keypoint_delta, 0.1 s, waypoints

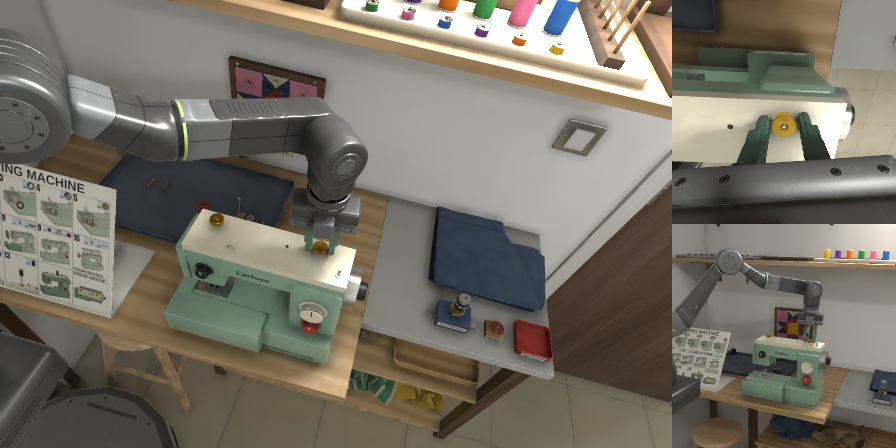R 45 607 448, 0 100 -1, 99 0 -10, 31. Base. Camera 892, 9 77 63, 99 -12 0

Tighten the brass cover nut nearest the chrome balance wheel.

R500500500495500500504501498 B500501500
